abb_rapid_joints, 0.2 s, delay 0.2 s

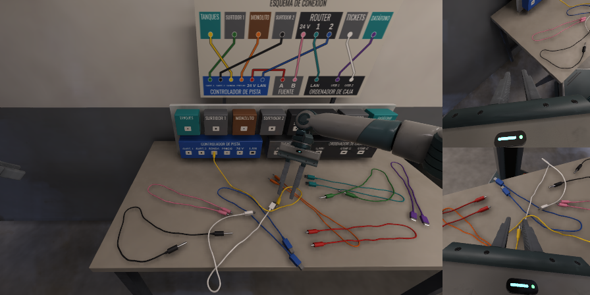R joints 91 39 -103 79 125 -92 -115, 568 -227 79, -51 27 -82, 48 88 0, 30. L joints 116 96 -98 107 106 -76 -23, 502 555 245, 47 -33 -82, -57 -82 0, 30. Torso joints 648. Base. Head 0 36. Camera 140 1 589, 81 0 -59, 0 -100 0
T_ROB_R: MoveAbsJ [90.9,39.0,-103.1,79.4,125.3,-91.9,-114.8], vmax, fine, tool0;
T_ROB_R: g_MoveTo 29.8;
T_ROB_L: MoveAbsJ [115.7,96.3,-97.8,106.8,106.3,-75.5,-22.9], vmax, fine, tool0;
T_ROB_L: g_MoveTo 29.6;
Set_torso [647.7];
Set_base [0.0,0.0,0.0];
Set_head [-0.1,36.0];

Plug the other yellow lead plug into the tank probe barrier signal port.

T_ROB_R: MoveAbsJ [90.0,38.0,-103.2,77.4,125.0,-91.9,-115.8], vmax, fine, tool0;
T_ROB_R: g_MoveTo 24.8;
Set_base [-0.1,-0.3,0.0];
